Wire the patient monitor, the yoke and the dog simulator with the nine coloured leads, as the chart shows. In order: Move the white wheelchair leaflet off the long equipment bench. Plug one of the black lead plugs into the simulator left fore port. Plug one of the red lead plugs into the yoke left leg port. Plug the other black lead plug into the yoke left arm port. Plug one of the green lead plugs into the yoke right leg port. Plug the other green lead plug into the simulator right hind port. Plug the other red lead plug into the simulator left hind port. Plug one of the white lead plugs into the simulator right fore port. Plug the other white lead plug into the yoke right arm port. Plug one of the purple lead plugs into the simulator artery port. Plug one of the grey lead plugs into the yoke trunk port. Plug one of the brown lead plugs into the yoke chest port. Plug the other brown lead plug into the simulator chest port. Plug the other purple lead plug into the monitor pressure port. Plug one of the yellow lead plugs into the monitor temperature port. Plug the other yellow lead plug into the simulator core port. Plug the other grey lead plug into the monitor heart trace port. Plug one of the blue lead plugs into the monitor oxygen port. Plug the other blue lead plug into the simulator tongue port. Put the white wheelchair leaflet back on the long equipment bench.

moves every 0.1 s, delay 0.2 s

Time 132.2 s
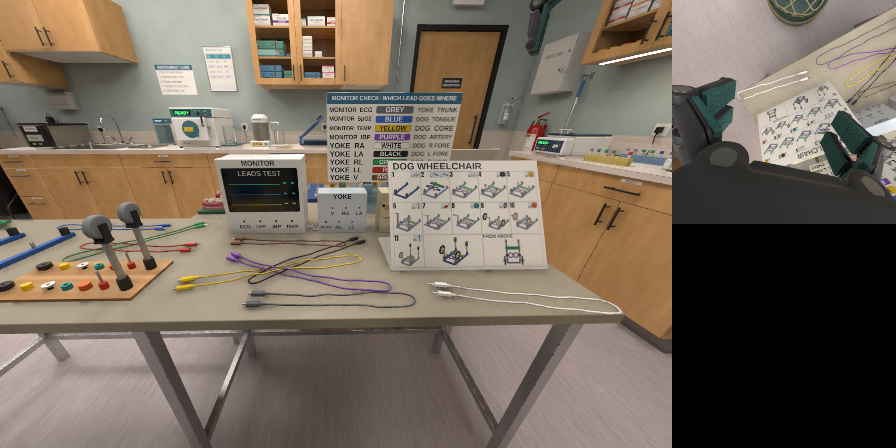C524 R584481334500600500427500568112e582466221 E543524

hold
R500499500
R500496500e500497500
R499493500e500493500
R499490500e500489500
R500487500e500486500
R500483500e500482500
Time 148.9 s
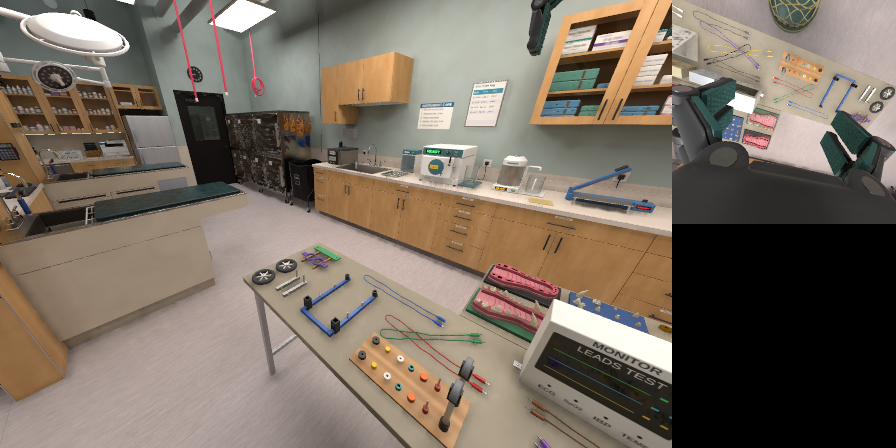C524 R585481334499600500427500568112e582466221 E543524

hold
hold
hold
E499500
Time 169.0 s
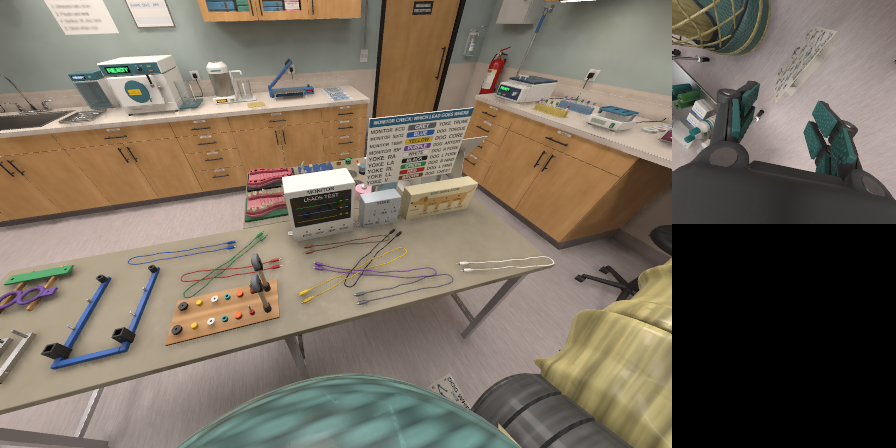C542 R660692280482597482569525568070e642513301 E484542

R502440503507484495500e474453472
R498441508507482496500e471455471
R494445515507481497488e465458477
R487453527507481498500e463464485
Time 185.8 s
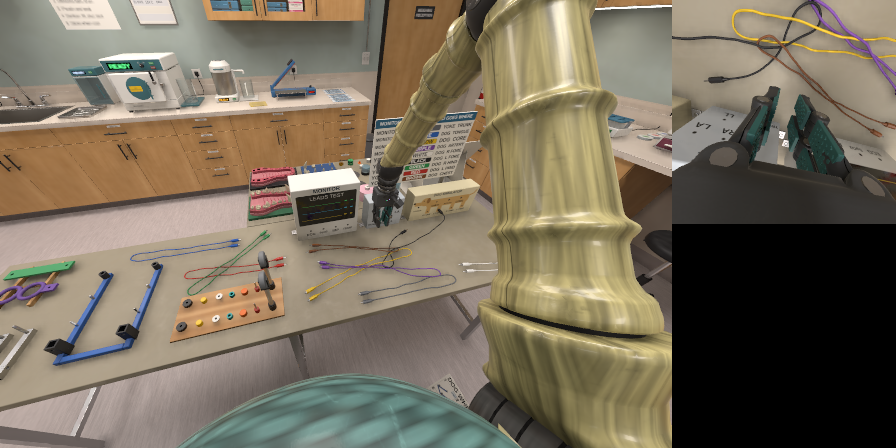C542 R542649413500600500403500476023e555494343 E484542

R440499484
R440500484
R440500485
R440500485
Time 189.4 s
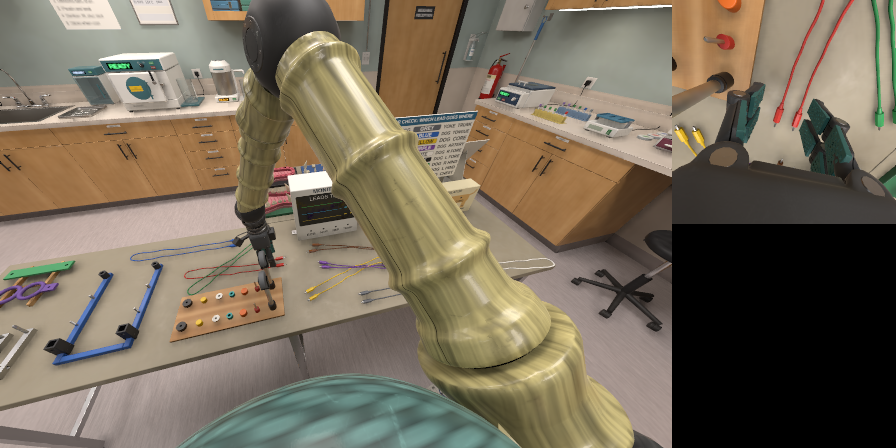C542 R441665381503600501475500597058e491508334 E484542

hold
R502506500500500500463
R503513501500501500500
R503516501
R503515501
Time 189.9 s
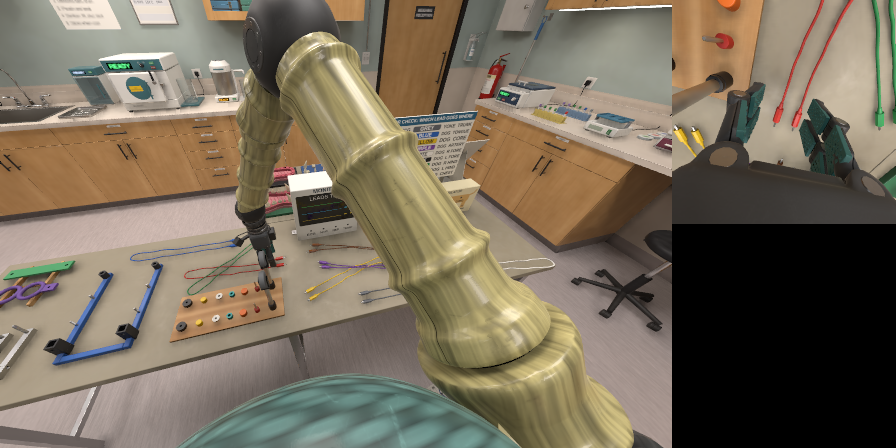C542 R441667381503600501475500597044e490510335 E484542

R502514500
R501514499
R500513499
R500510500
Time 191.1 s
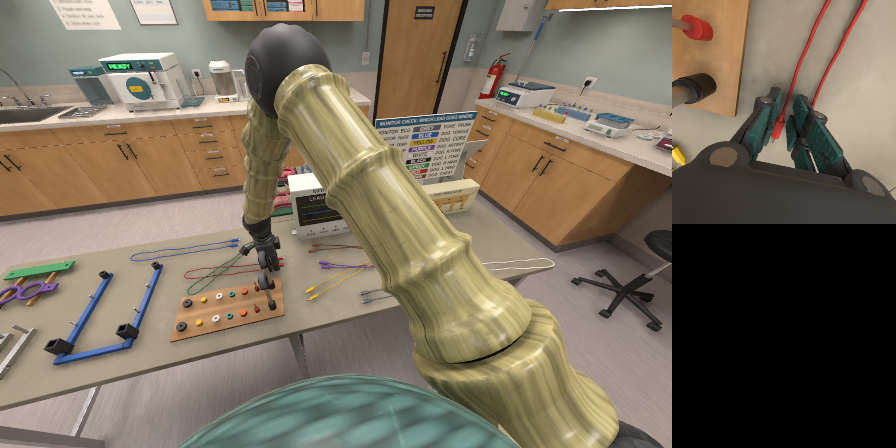C542 R442677381502600500475500597012e488517338 E484542

hold
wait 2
R500498500
R500491500
R500475500e509482494
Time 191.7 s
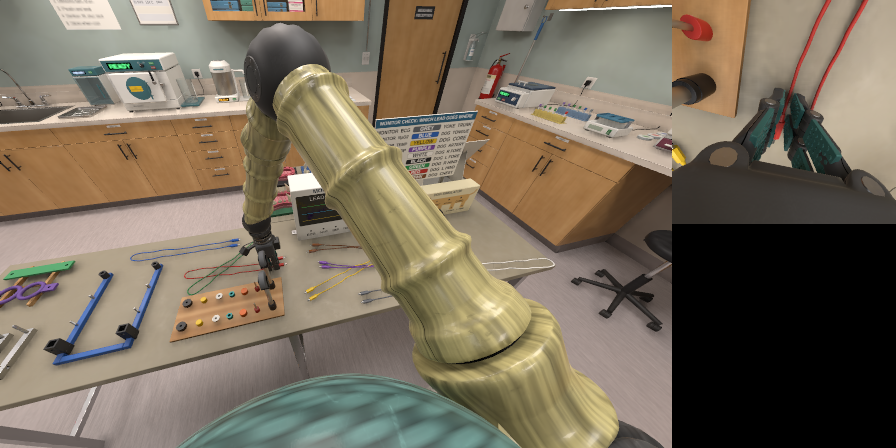C542 R442677381502600501475500597011e487517337 E484542

R504460502500498500500e518473493
R518458513500490500500e532472501
R534465523500482500500e547477512
R548478526499478500500e555484519
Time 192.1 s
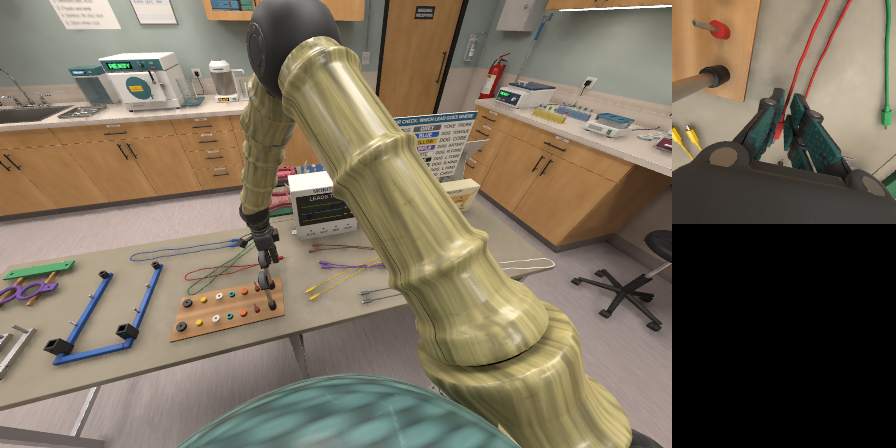C542 R446663384502600502469499595011e495507336 E484542

R557489524499477500500e557490521
R560495519500478499500e556493519
R561497515500479499500
R562499512500480499500
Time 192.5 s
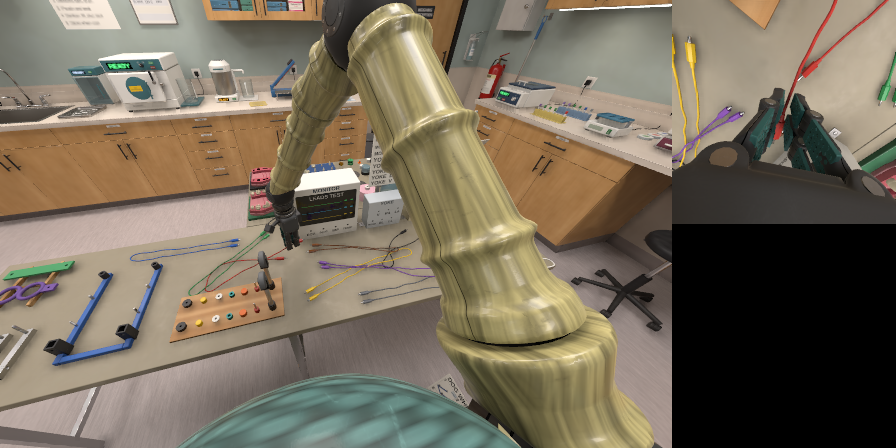C542 R469656393502600502439500580011e520502343 E484542

R563499512500481500500
R562500511500481500500e558499508
R562500511500481499500e560502507
R562500511500481499500e559503504
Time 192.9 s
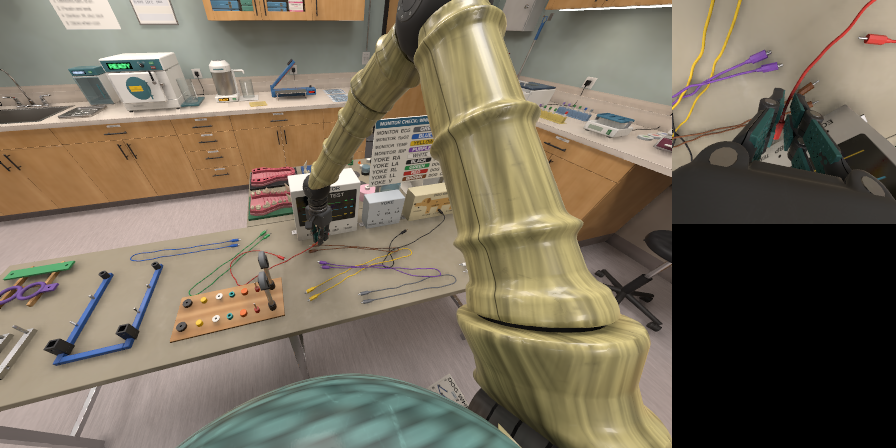C542 R500656399501600502416499555011e545500348 E484542

R562500511500481499500e560504501
R562500511500481499500e561506498
R562500511500481499500e562508495
R562500511500481500500e562510493
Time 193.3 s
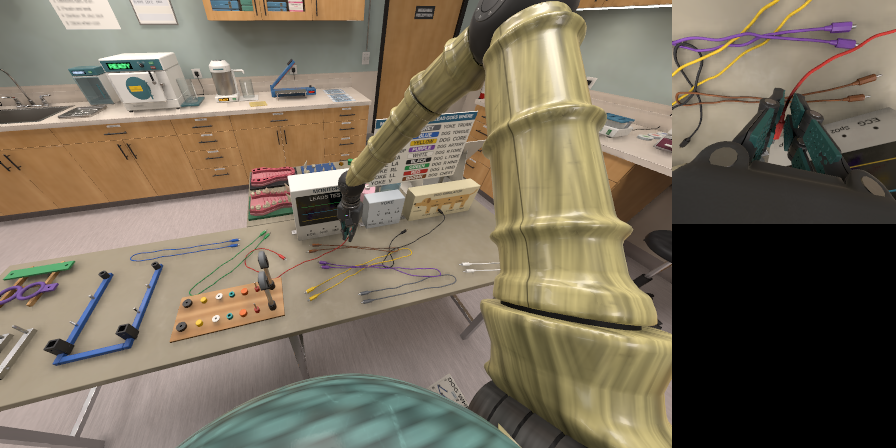C542 R523656403500600502405500532011e572502348 E484542

R562500511500481500500e561512490
R562499511500481499500e561515487
R562500511500481499500e559517485
R562502513500482499500e555519485
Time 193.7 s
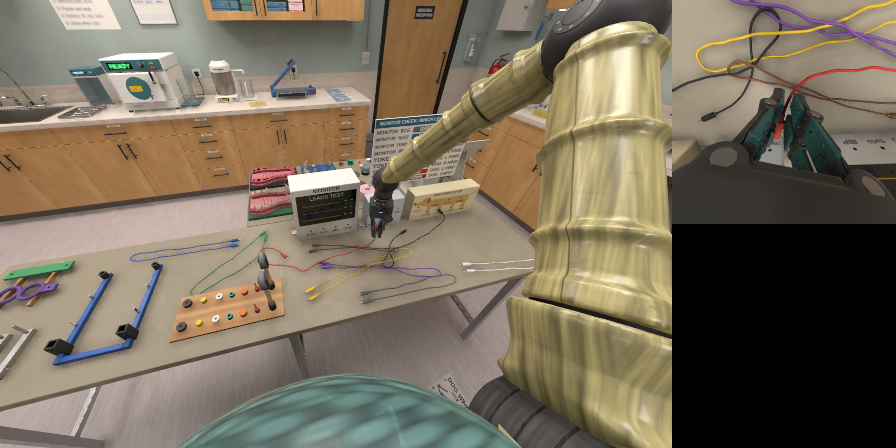C542 R551656408499600502400499503011e600508344 E484542

R557506514500483499500e548522487
R538515519501487499500
R517524522501493499500
R502524520500497499500
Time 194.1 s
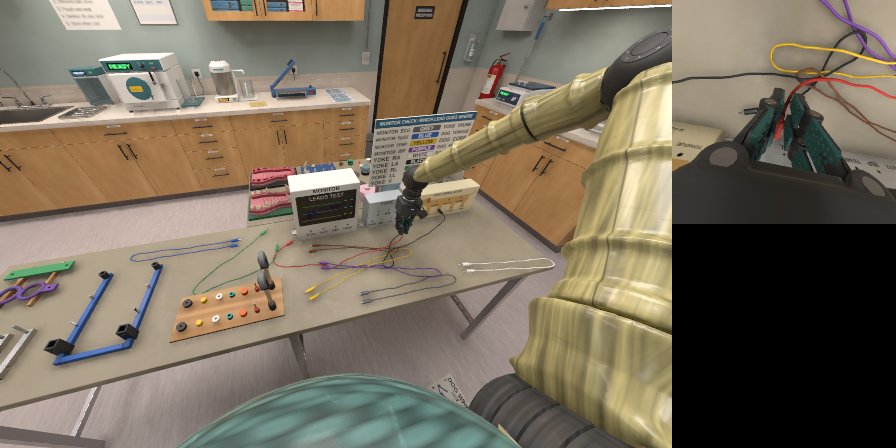C542 R574660415499600502402499479011e620518339 E484542

R497519514
R497508506
R498502501
R497500500
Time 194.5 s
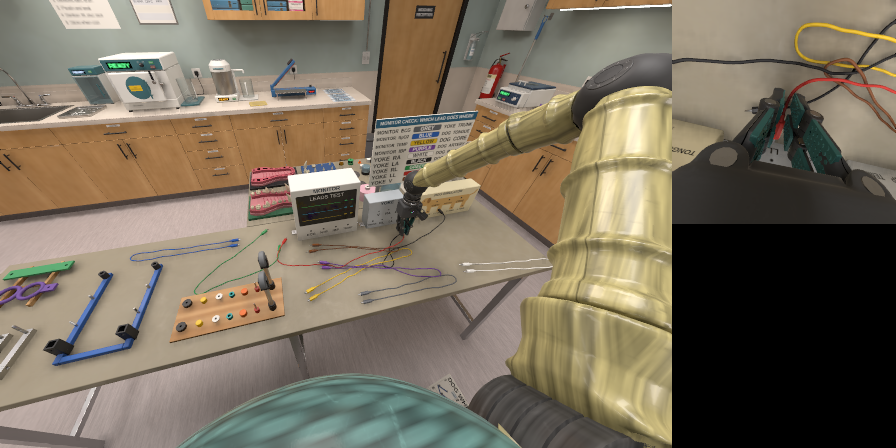C542 R575668421500600502403500476011e618525345 E484542

hold
R499499500
hold
R500499499
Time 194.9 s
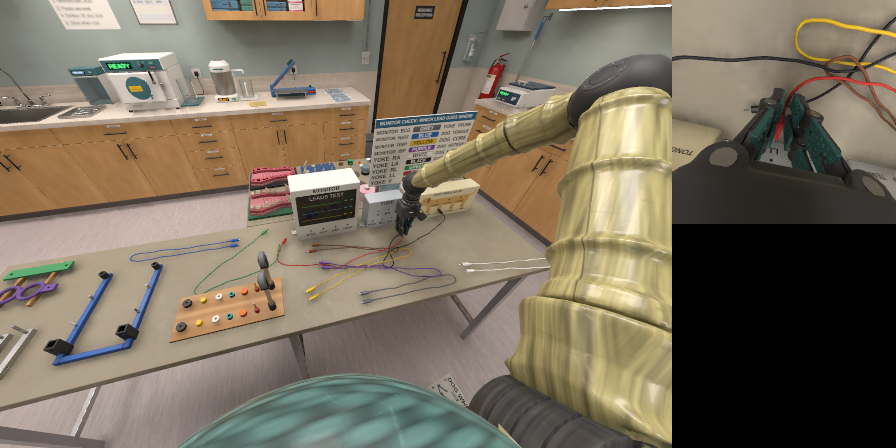C542 R575668421499600502403500476011e617525345 E484542

R499498498
hold
hold
hold
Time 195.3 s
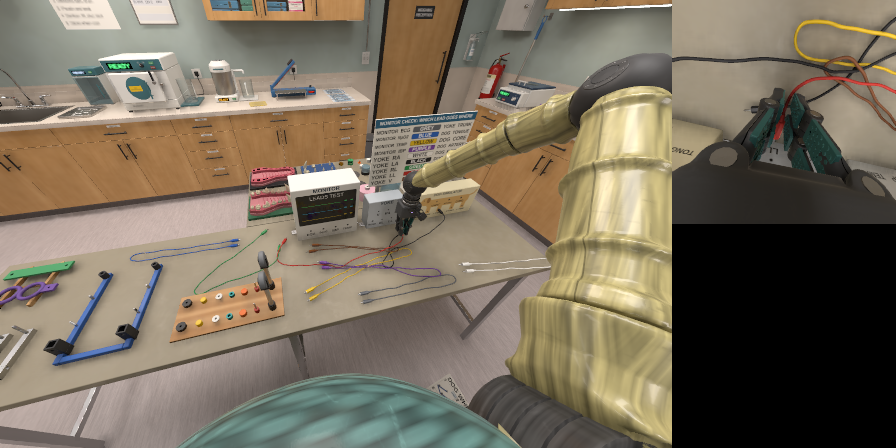C542 R575667420499600502403500476011e617525345 E484542

hold
R495500507
R491499514e495507507
R492499515
R496499513
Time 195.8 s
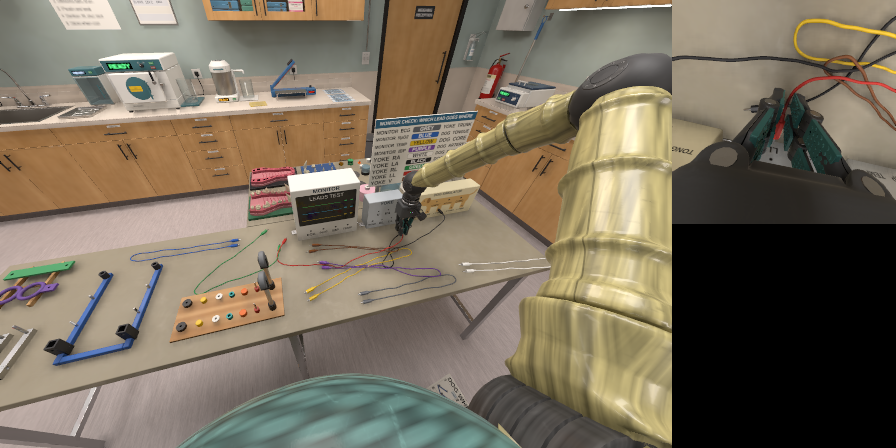C542 R573668423499600502403500476011e616526347 E484542

R498499509
R497499507
R497499506501500500500
R498499505
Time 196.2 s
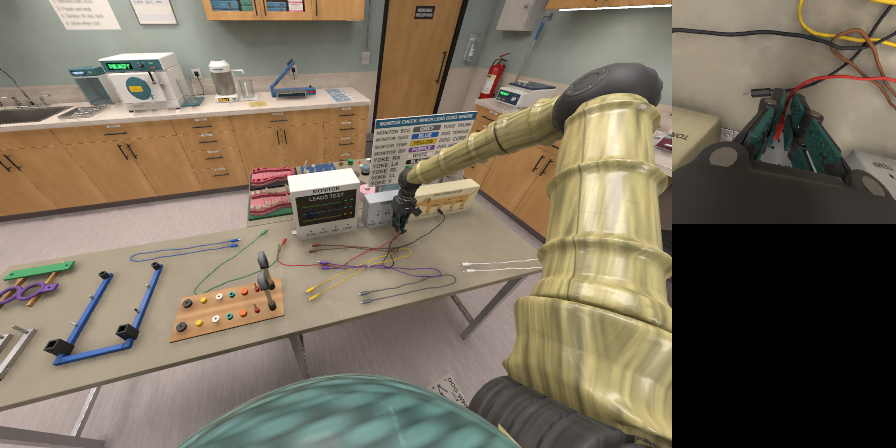C542 R572668428499600502403500476011e614528349 E484542

R499500505
R499500506
R498499507
R498499507501500500500
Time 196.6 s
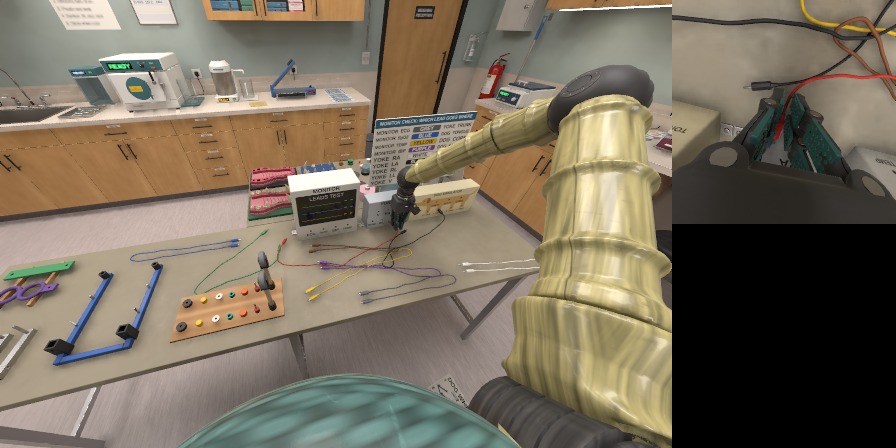C542 R571668430499600502403500476011e613529350 E484542

R498499508
R498499509
hold
hold
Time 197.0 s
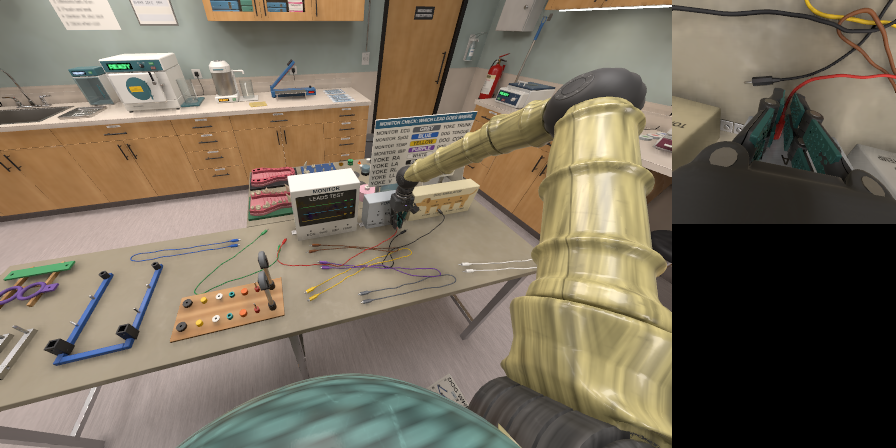C542 R571668432499600502403500475011e612530351 E484542

hold
R498499506
R498499507502501500500
R498499508
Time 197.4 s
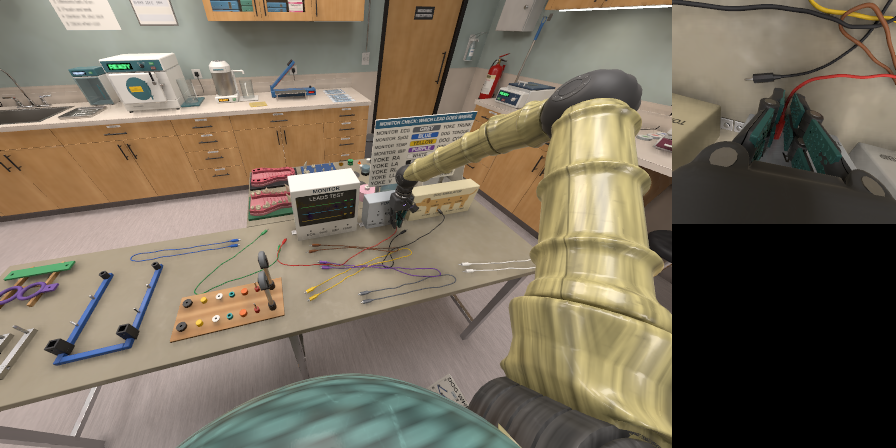C542 R570668433499600502403500476011e612530351 E484542

R498499507
R500499503
R501499499501500500500
hold
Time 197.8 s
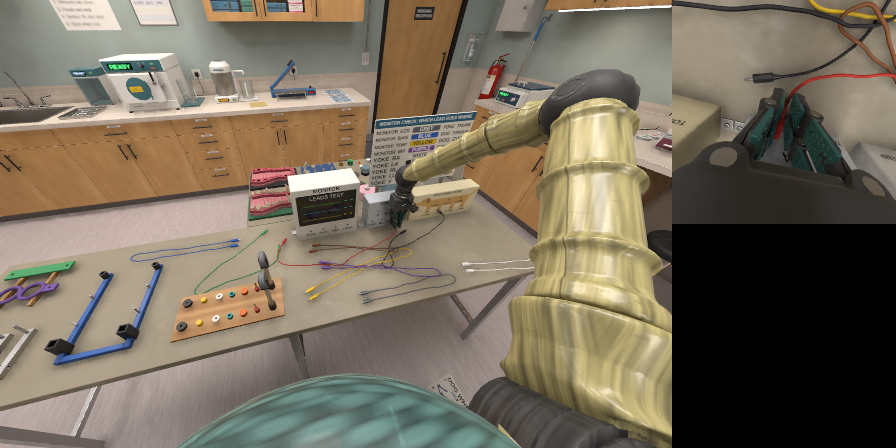C542 R570668433499600502403500476011e612530351 E484542

R500499499500500500512
R500499499
R501499499
R500499499
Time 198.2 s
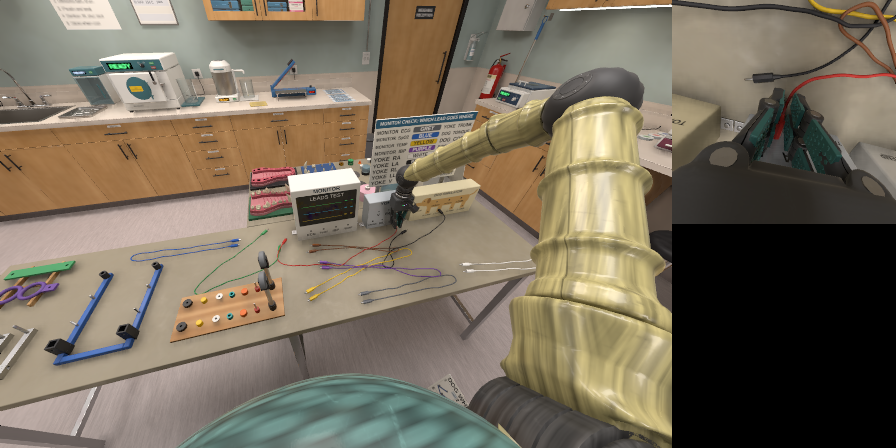C542 R571668432499600502403500476023e612530350 E484542

hold
hold
R498499500
hold
hold
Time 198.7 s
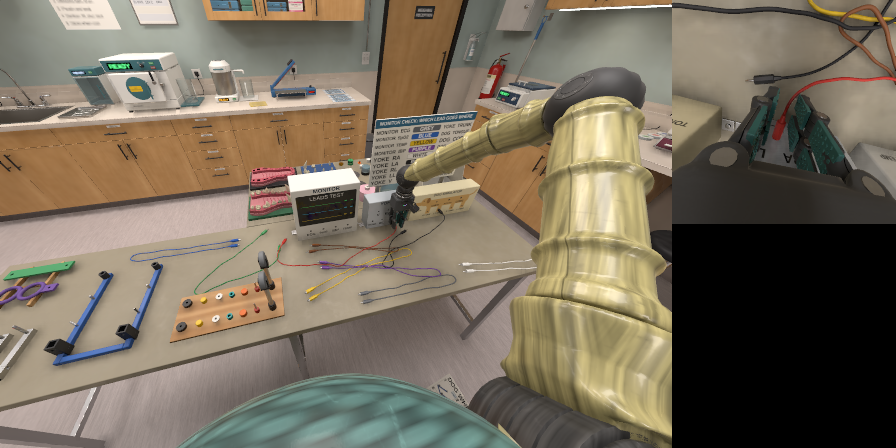C542 R571668432499600502403500476023e612530350 E484542

R500495498e504499497
R501488496e507495493
R502478490e510486487
R503470484500501500521
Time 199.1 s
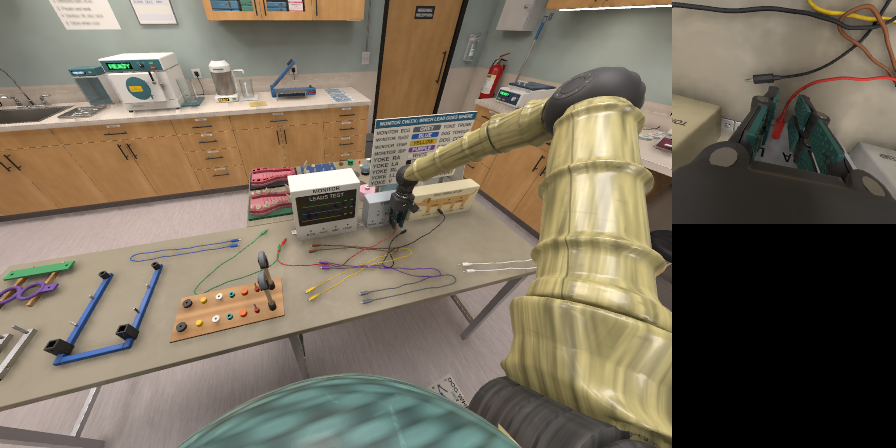C542 R571666431499600502403500476023e614528349 E484542

R505468479500508500500
R507473478500517500500
R506484484499523500500
R504495491499526500500e491486496
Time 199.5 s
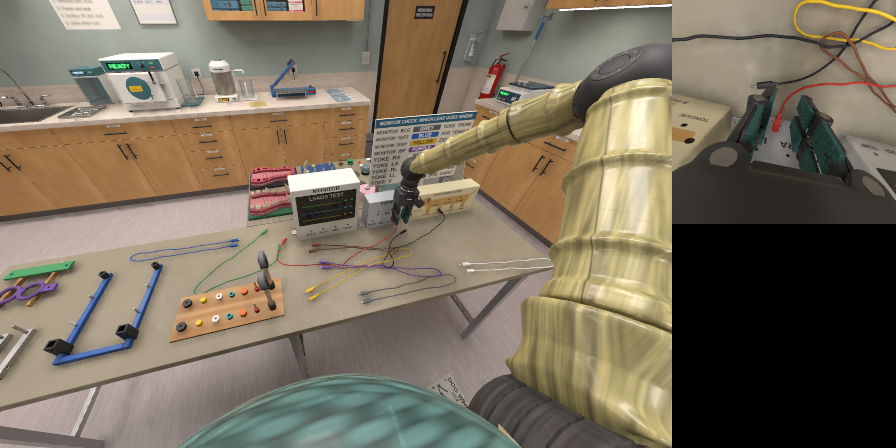C542 R573654425499600503401500484045e617517341 E484542

R502501497499528500500e487490501
R502503498499528500500
R502504498499528500500e483492505
R501505499500528499500e483494506
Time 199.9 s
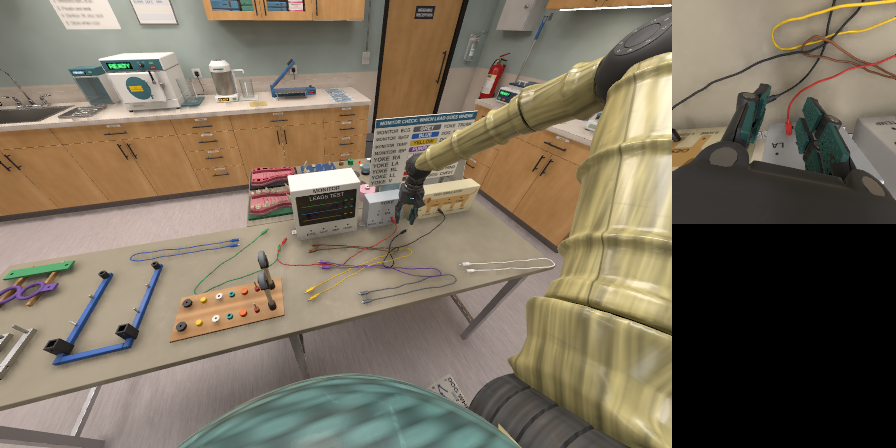C542 R574652421500600502403499524044e612511340 E484542

R502507500500528499500e482495506
R502509500500527500500e481496507
R502513499500525500500
R501518499500522500500
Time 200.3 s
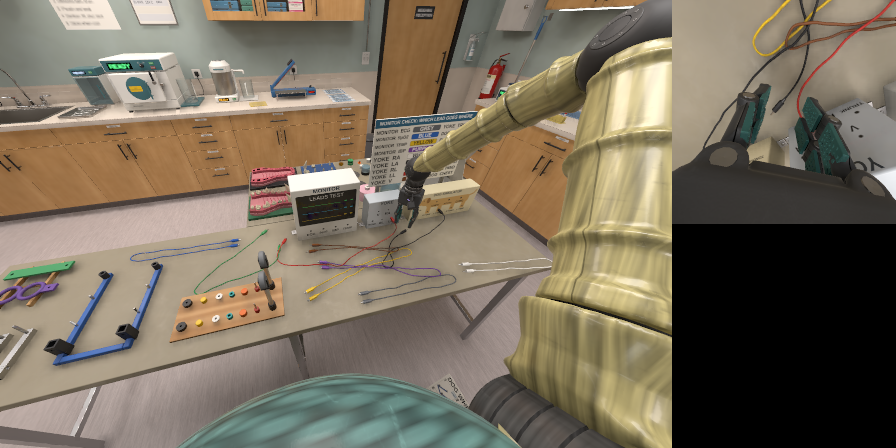C542 R576655421501600501422500562044e604509343 E484542

R500521500500513500500
R500520500500505500500
R500513499
hold
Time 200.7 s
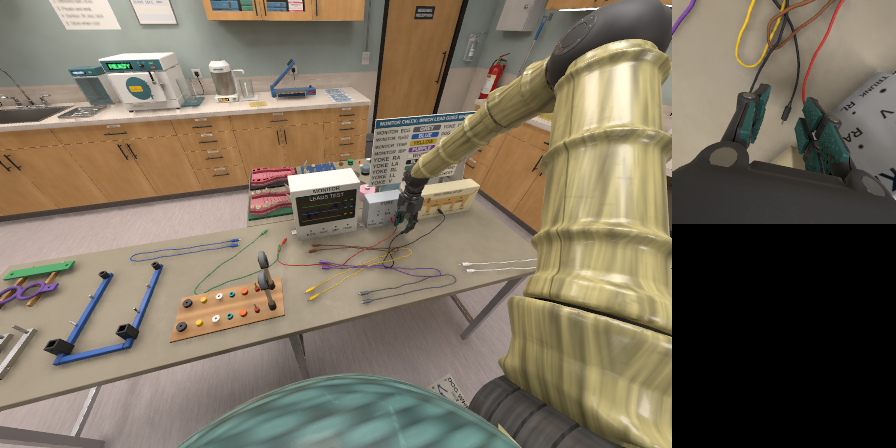C542 R576663421502600501441500581044e598513348 E484542

hold
hold
R500504509496500506475
R501509517492501512500
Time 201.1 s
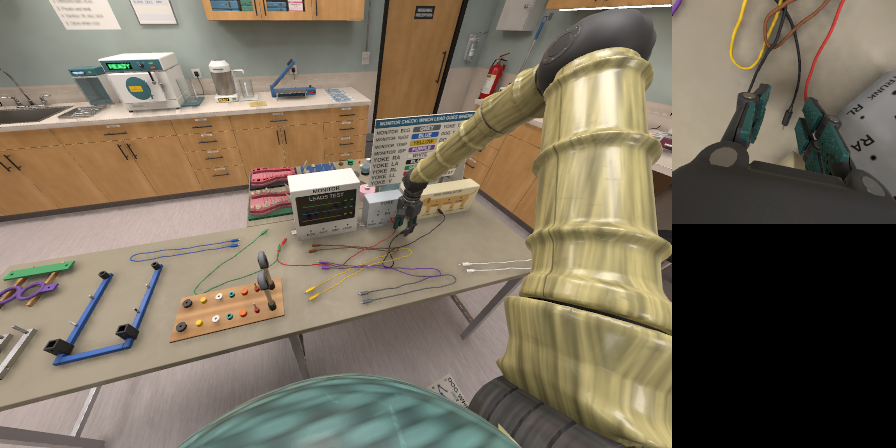C542 R576665421502600501441500581044e598513348 E484542

R503514513493502509500e532536505
R502515505e512521505
R498513500500500501500e502512505
R496512498e501510504
